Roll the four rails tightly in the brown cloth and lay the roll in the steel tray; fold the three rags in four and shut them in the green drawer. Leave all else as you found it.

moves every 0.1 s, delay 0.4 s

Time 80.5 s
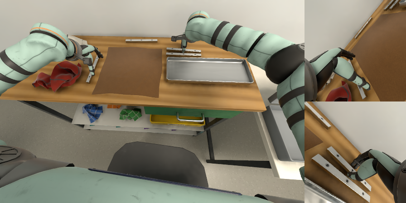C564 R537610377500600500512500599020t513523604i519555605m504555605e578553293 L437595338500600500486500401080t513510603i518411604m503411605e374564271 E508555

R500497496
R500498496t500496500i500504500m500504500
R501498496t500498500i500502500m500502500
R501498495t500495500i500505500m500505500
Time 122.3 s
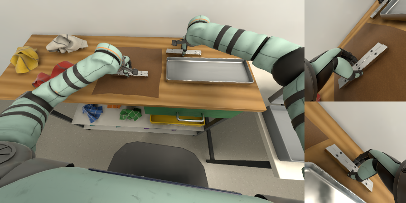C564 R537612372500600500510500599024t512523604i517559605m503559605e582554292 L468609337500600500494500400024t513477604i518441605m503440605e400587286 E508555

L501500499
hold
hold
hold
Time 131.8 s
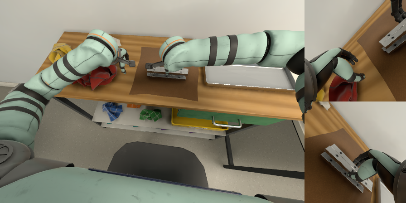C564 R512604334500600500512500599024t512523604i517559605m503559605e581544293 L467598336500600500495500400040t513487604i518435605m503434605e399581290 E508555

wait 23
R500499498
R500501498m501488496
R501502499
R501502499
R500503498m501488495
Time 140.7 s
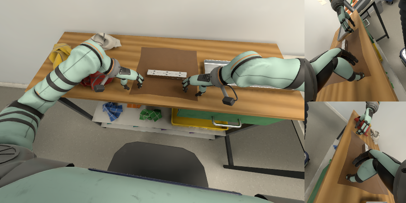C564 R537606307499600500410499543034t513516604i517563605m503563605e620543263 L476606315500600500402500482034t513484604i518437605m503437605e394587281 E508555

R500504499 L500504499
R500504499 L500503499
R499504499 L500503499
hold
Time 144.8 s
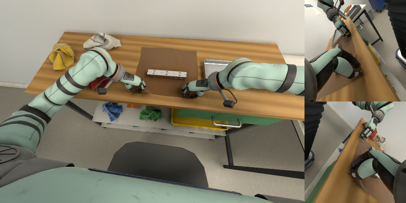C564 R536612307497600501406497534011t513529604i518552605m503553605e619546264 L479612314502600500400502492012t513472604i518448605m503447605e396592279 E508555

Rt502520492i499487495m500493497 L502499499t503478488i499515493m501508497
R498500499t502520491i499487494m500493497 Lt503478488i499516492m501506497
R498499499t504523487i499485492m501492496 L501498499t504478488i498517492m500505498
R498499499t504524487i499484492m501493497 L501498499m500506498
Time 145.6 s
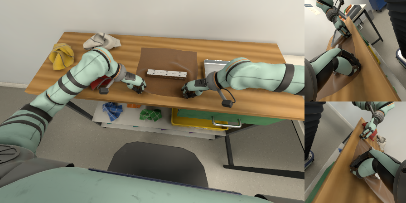C564 R535612307497600501406497534000t513539601i521546603m504546603e618547265 L480612314502600500400502492000t510457599i519458602m503452604e397592279 E508555

R499499499i498482491 L501499499
Rt505523486m501492496
Li499509495
Rt505523486 Lm500508496
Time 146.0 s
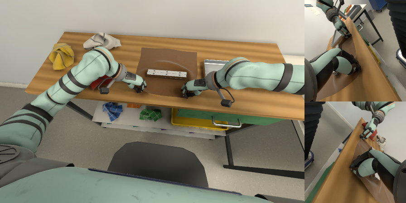C564 R535612307497600501406497534000t512540601i519546604m503546603e618547266 L481612314502600500400502492000t512452597i518463600m504455603e397593279 E508555

Ri499481490 Lt504487491i499510495
Rm500491496
Lt505486491
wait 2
Li499510494
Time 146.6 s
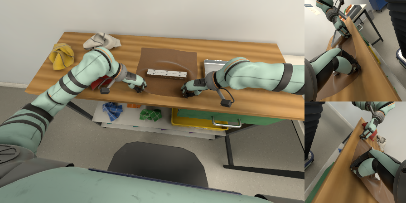C564 R534612307497600501406497534000t512540601i518546604m504546604e618547266 L481612314502600500400502492000t512451597i517463601m504455603e398593279 E508555

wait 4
Rt506524486
hold
hold
hold
R500496500i498481490 L500496500
R500493501 L500492501
R500492501 L500491501
R500492502 L500491501
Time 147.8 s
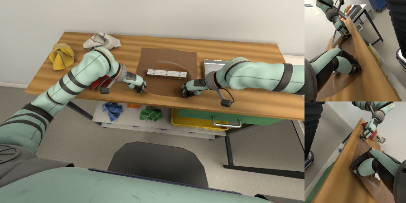C564 R534612307497600501406497534000t511541601i518545604m502546604e618547266 L481612314502600500400502492000t512451598i517464601m504455603e398593279 E508555

R500491503498500500500m502490495 L500490503498500500500
R501489505496500500500 L500489505496500500500
R501488506496500501500 L501489506496500500500
R501489505496500501500 L501490506496500500500t503492496i499506496m500506497
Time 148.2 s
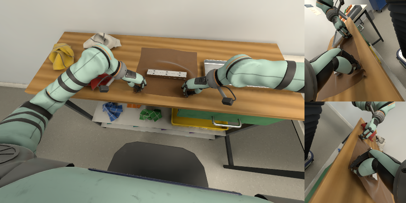C564 R535610308498600501406497534000t511541601i518545604m502546604e618546265 L481610315502600500400502492000t512451598i517464601m504455603e398591281 E508555

R501493503 L500493503t501499501i500501499m500503499
Lt500507504i501496500m500501500
Lt500513506i502492502m500498501
Rt505524485 Lt499513506i501493503
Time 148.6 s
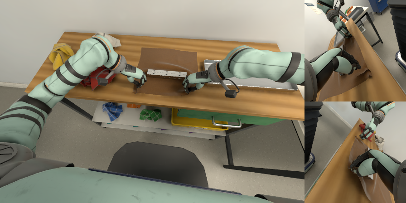C564 R535605310497600495406499534000t512541602i519545604m503546604e617543267 L481605318502600494400501491000t512451598i517463601m503455603e398587286 E508555

Lt499513505i502496502
L500499499500501500500i502496502
L499500498501502500500t498515505i502494503
L498500497502502500500t498520505i502490503m500496501
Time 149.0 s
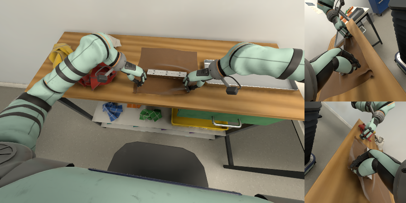C564 R535605311497600494406499534000t512541602i519544604m503546604e617543267 L481605318502600493400501491000t512452599i519459601m503454605e398586286 E508555

L497500497502502500500t498517505i501492503m500498501
L497500498501503500500t498516503i501491501m500494501
L497500498501503500500t500504501i499498500m501499500
L498500498502502500500t501507500i499495500m501494500
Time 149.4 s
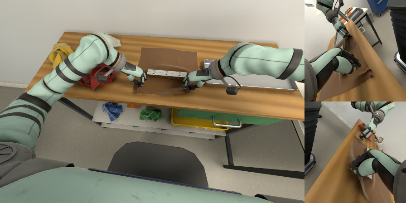C564 R535605311497600494406499534000t512541602i519544604m503546604e617543267 L481605317502600494400501493000t512456601i520457603m503454605e398586286 E508555

L498500497502502500500t502501500i499500500m501500500
L498500497502502499500t501505500i499495500m500495500
L497500498501502499500t501500500i499499500m500499500
L497500498501502500500t501505500i498495500m500494500
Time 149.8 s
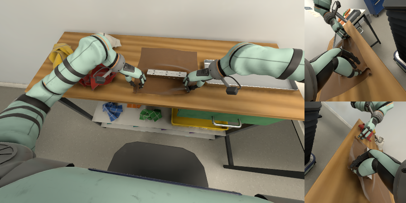C564 R535605311497600494406499534000t512541602i519544604m503546604e617543267 L480606317502600496400502497012t510473605i521448605m503449606e397586285 E508555

L498500498502502500500t501506500i499495500m500493500
L499501498501502500500i499495500
L500503498t501503500e503506498
L500505499i499499500
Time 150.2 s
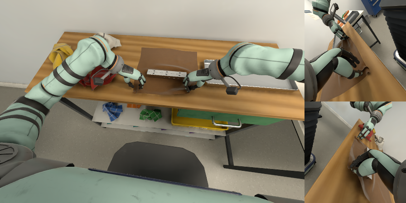C564 R535605311497600494406499534000t512541602i519544604m503546604e617543267 L479606316503600499400503500018t511476605i520444605m504446606e397587283 E508555

L500505499
L500504499
L500504499
L500504499
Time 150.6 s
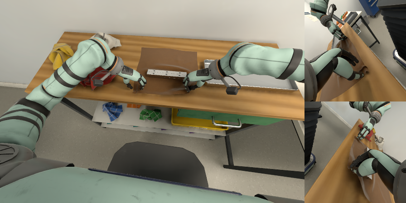C564 R535605311497600494406499534000t512541602i519544604m503546604e617543267 L478608316503600499400503502030t512482605i518439605m504439606e397589282 E508555

L500503499
L500501499
L499501499
L499501499
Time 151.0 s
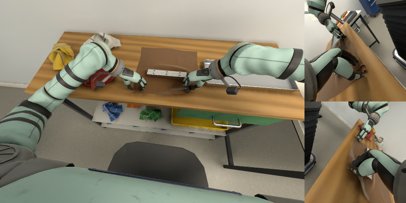C564 R535605311497600494406499534000t512541602i519544604m503546604e617543267 L478611316502600500400502502030t512482605i518439605m504439606e397590281 E508555

L500501499
hold
hold
Lt500498499i500501500m500502499
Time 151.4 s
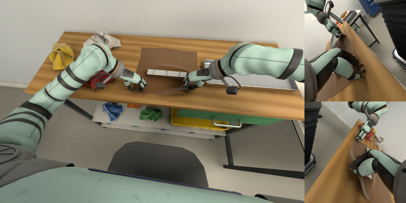C564 R535605311497600494406499534000t512541602i519544604m503546604e617543267 L478612316502600499400502502030t512482605i518439605m504439606e397591281 E508555

L501500499t501495499i500502500
Lt501490498i500504499m500503499
L501500499t501489498i500505499
L501500499t501487497i500507498m500503499
L501499499t501490498i500506499m500503500
L501499499m500503499
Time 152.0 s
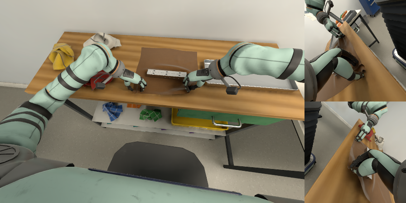C564 R535605311497600494406499534000t512541602i519544604m503546604e617543267 L478612316502600500400502502029t512482604i518440605m504440605e397591281 E508555

L501498499t500496499i500503500m500503500
L501498499t500497499i500503500m500504500
L501499499t500497499
L501499499t500497500i500503500m500503500
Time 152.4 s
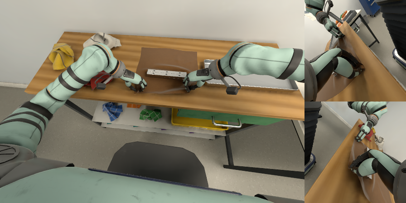C564 R535605311497600494406499534000t512541602i519544604m503546604e617543267 L479612316502600500400502502010t514468602i518447604m504443604e398591281 E508555

Lt500497500
Li500503499m500502499
Lt500496499i500504499m500503500
hold
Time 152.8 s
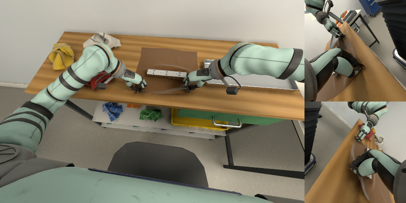C564 R535605311497600494406499534000t512541602i519544604m503546604e617543267 L479612316502600500400502502003t514464601i518450604m504447604e398591281 E508555

Lm500502500
Lt500495498i499505498m500502499
Lm500502499
hold
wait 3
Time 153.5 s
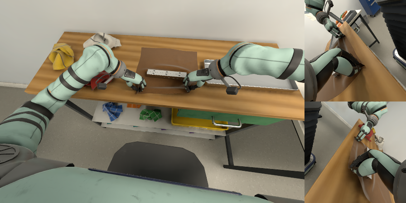C564 R535605311497600494406499534000t512541602i519544604m503546604e617543267 L480612316502600500400502502000t514463602i517451604m504451604e398591281 E508555

L500495499
L500492500
L500491501
L501491501
L501490502499500500500
L501489504497500500500
L501489505496500500500
